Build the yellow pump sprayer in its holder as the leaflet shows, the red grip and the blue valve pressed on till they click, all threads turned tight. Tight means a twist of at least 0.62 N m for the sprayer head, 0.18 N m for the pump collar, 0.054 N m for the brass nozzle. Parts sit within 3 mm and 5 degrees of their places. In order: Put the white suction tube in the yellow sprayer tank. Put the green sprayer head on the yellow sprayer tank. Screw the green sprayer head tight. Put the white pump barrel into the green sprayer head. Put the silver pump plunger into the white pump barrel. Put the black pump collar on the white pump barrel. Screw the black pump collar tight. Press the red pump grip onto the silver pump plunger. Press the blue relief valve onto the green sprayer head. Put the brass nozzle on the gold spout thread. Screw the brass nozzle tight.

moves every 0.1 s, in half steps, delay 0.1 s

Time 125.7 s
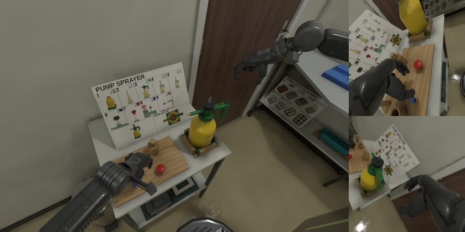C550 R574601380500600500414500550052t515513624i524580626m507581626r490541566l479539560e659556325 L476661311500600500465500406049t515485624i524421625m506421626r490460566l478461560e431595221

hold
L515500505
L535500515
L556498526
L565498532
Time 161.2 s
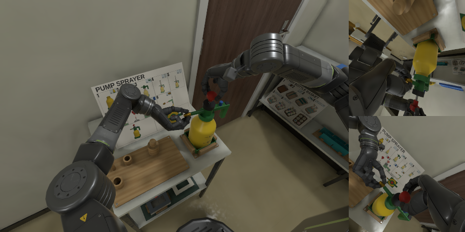C550 R537600359500600500436500577029t515524624i525568625m506568625r490543556l478542551e628578343 L515621351594503534483418555008t515465624i523442625m506443625r490458557l478459551e456589270

R501498497502500499500 L501498497593500534500
L501500496603500537500
L501500497605500536500e449512431
L501500497605500536500
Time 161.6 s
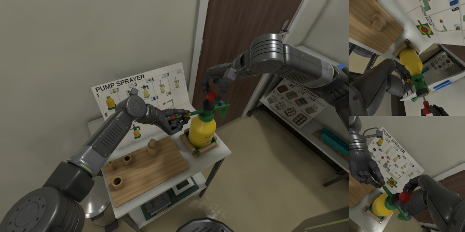C550 R537600359500600500436500577029t515524624i525568625m506568625r490543556l478542551e628577343 L515621351593503536504400497008t515466624i523442625m506443624r490458557l478459551e447590260

L501500497601498538500
L501498497599498536500
R501498497 L502498499593500532500
L502498499595500533500
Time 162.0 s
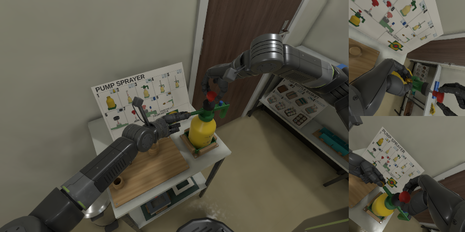C550 R537600359500600500436500577029t515524624i525568625m506568625r490543556l478542551e628578343 L515621351593501537528432433008t515465624i523442625m506443625r490458557l478459551e440594249

L501498497600500534500
L499500498604500534500
L500500500607498535500e540570498
L500500500605498536500
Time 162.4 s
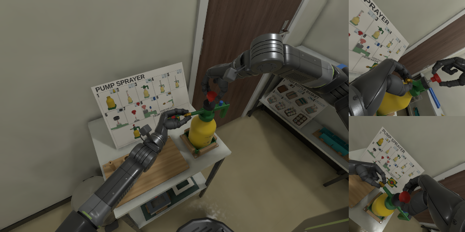C550 R537600358500600500436500577029t515524624i525568625m506568625r490543556l478542551e628578343 L516621350593498536536512407008t515465624i523442625m506443625r490458557l478459551e447614242

L499500503605498536500
L501498502605500536500t501488496i499507497m499505498r499499499
L500498500604500534500
L501498497600500534500
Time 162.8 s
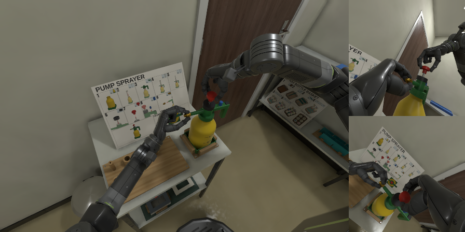C550 R537600359500600500436500577029t515524624i525568625m506568625r490543556l478542551e628578343 L515621351594497535525573437008t515465624i523442625m506443624r490457556l478459551e454619249

L502498499588500532500
L500496500581502528500
L500496500563502522500
L500496500551502517500
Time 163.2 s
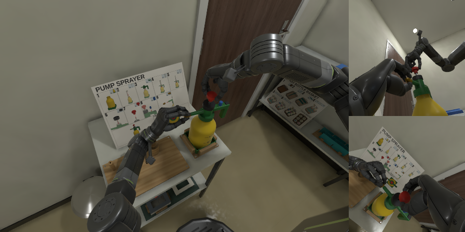C550 R537600359500600500436500577029t515524624i525568625m506568625r490543556l478542551e628578343 L515621351595498532504600497007t516465623i524441625m505443625r490457556l478459551e473617269

L499496498529500511500
L501496497t500490497i499509497
L499496496502500499500
L499496498
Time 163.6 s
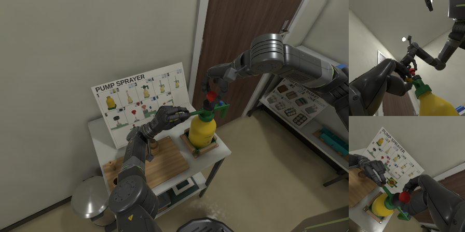C550 R537600359500600500436500577029t515524624i525568626m506568625r490543556l478542551e628578343 L515622351595498532499599511007t515464623i525442625m505443625r490457556l478459551e480614274

hold
hold
hold
Rt502513497i498493498 Lt500494498i499505498m500502499
Lt500499500i500501500m500501500
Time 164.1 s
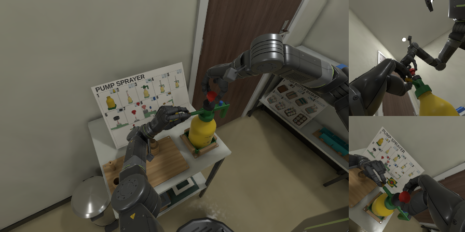C550 R537600359500600500436500577029t516524624i525568625m506568625r490543556l478542551e628578343 L515621351595497532499599511007t515464624i525442625m505443625r490457556l478459551e481614275

L501496496498500501500t500501500i500499500m500499500
L501496496494500500500t500501500i500498500m500498500
L499496496482498496500t500502500i500498500m500497500
L499496496468496493500t500502500i500497500m500497500
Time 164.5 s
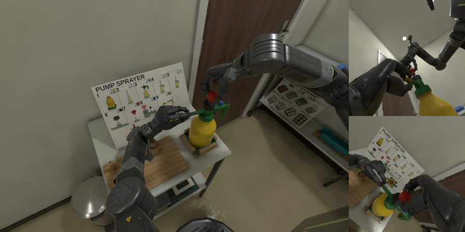C550 R537600359500600500436500577029t516524624i524568625m506567625r490543556l478542551e628578343 L516621351595499532500600504012t515467624i525439625m505441625r490457556l478459551e476616271

L498496494450496486500t500505500i499495500m500494500r500501502l500501502
L498496494432494478500r500502506l500501503e422518422
Rt500513497i499492498m501494498 L498496494419494472500m501496500r500501504l501503504
L498496494407492466500l501501505
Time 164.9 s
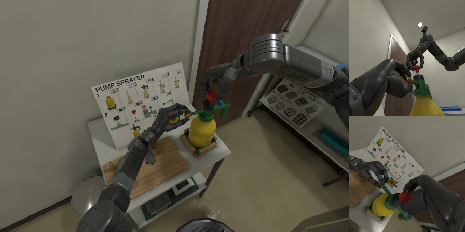C550 R537600359500600500436500577029t516524624i524568625m506567625r490543556l478542551e628578343 L515621351593501535514591461021t515471624i524435625m506435625r490459560l478460554e461619256

L499496496397490463500r501502504
L499498496394488460500t500501501l500499503
L501498496396488459500r500501503l500500502
L502498495395490458500r500500502
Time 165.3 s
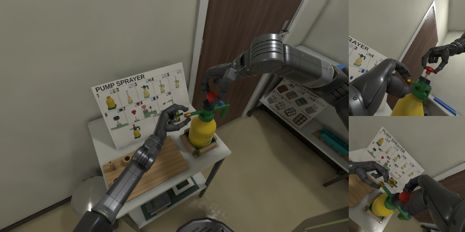C550 R537600359500600500436500577029t516524624i524568625m507568625r490543556l478542551e628578343 L515621351591503541538534414023t515472625i524434625m506434625r490461564l478460559e450620241

L502498495399494456500
L501500496401496455500r500499501
L499500498398500454500
L500498500398504454500
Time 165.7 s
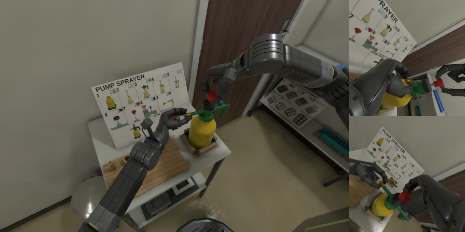C550 R537600358500600500436500577029t516524624i524568625m507568625r490543556l478542551e628578343 L515621351591503542540465415023t515472625i524434625m506434625r490460566l478461559e451623238

L498498501399506456500
L500500500396508455500
L500500500397508457500
L500498500396508459500e522448577
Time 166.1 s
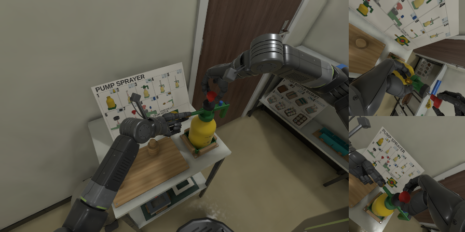C550 R537600359500600500436500577029t516524624i524568625m507568625r490543556l478542551e628578343 L515621351593500537514408464023t515472625i524434625m506434625r490460566l478461559e450615248

L500498500396506461500
L500498500396502461500
L499500498395502464500
L499500498412502470500
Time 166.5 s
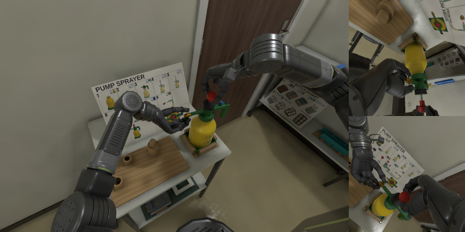C550 R537600359500600500436500577029t516524624i524568625m507568625r490543556l478542551e628578343 L515621351594499534482413545023t515472625i524434625m506434625r490460566l478461559e460604267

L502500499435502479500
L501500497464500488500
hold
hold
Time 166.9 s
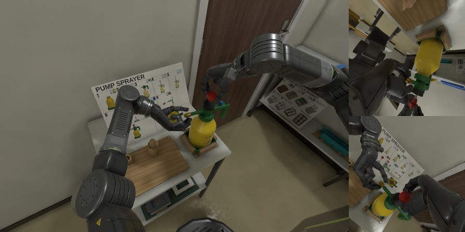C550 R537600359500600500436500577029t516524624i524568625m507568625r490543556l478542551e628578343 L516621351594500534474433570023t515472625i524434625m506434625r490460566l478461559e466601274

hold
hold
L499498498t500497500i499502500m500501501
Lt500494500i499505500m500504501
Lt500494500i500505500m500505500
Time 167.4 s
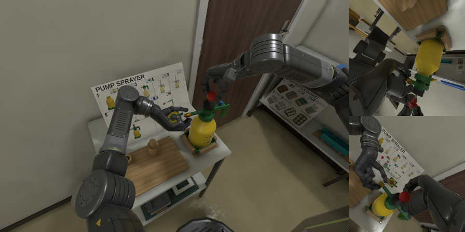C550 R537600359500600500436500577029t516524624i524568625m507568625r490543556l478542551e628578343 L515621351594500534474433570019t515470625i523437625m506435626r490460566l478461559e466601274

Lt500494500i500505500m500506500
Lt500494500i500505500m500506500
Lt500499500i500506500m500506500
Lt500496498i500502499m500502498
